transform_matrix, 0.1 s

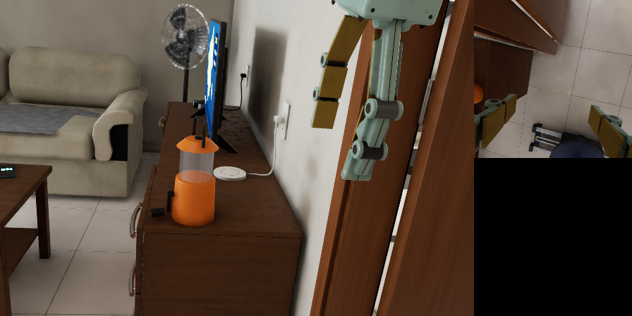R 774 191 364, -1 19 -98, 4 -98 -19, 126. Camera 575 -318 505, 12 94 -32, 99 -10 10
matrix: 0.999 0.041 -0.014 0.774 0.043 -0.980 0.192 0.191 -0.006 -0.192 -0.981 0.364; gripper: 0.126

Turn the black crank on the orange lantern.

matrix: 0.997 0.078 -0.008 0.744 0.078 -0.964 0.255 0.233 0.012 -0.255 -0.967 0.345; gripper: 0.086
